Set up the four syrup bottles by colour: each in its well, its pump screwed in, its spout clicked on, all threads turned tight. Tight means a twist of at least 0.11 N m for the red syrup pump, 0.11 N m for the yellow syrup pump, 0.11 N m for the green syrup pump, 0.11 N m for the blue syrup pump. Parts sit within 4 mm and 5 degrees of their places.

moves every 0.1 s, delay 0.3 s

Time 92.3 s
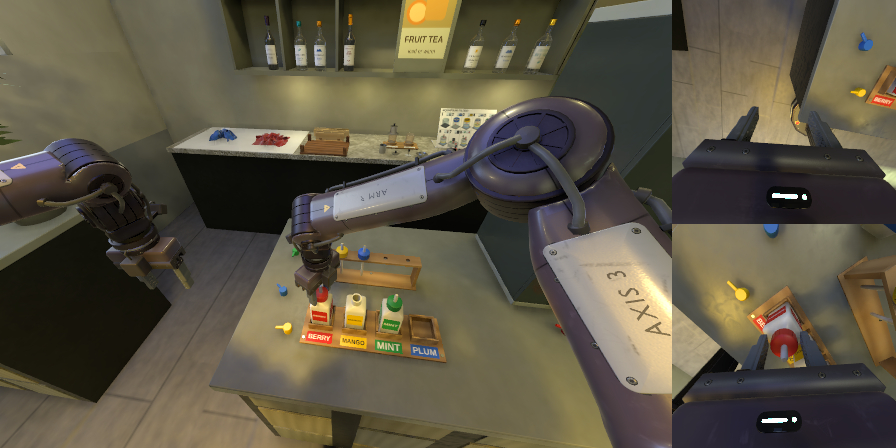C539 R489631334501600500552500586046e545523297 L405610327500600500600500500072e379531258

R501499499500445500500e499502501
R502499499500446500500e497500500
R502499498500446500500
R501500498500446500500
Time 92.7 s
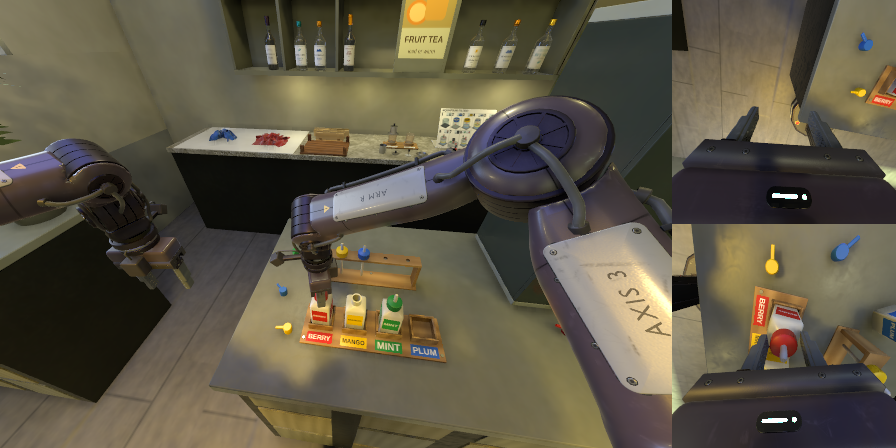C539 R489631334500600500471500596046e545523297 L405610327500600500600500500072e379531258

R501499498500446500500
R501499498500454500500
R502499499500475500500
hold
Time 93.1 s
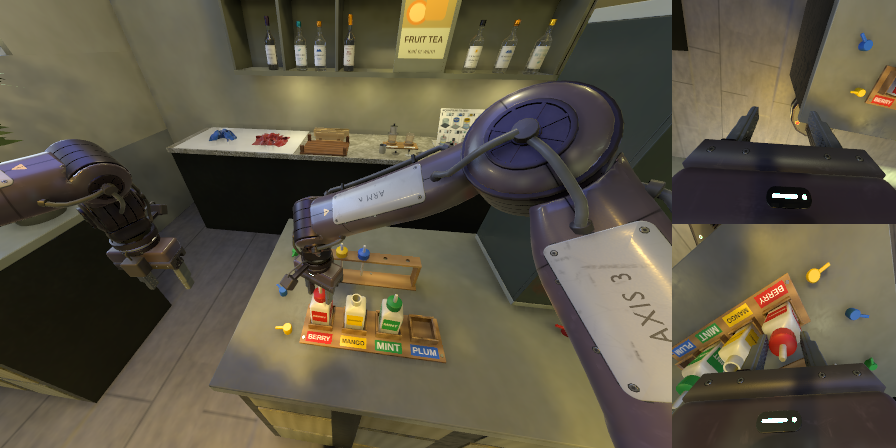C539 R489631334500600500410500543046e543520295 L405610327500600500600500500072e379531258

hold
R501499499500501501484
hold
R501499498500500500500
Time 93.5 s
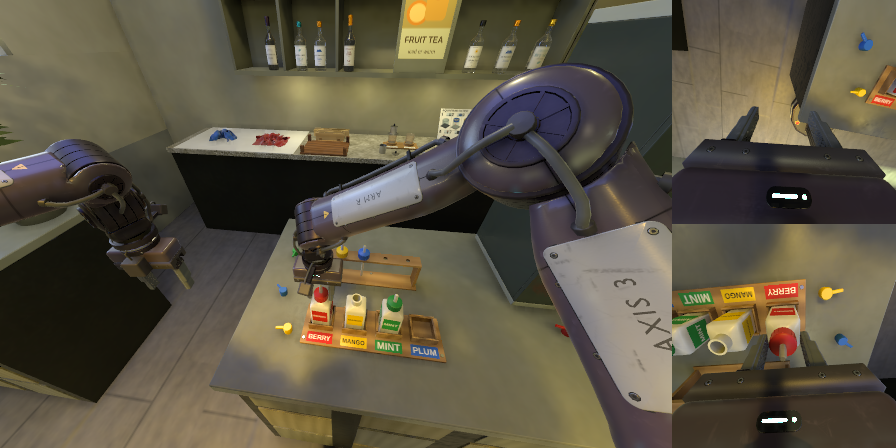C539 R489631334500600500401500512046e540517292 L405610327500600500600500500072e379531259

hold
hold
hold
R501499499500509500500
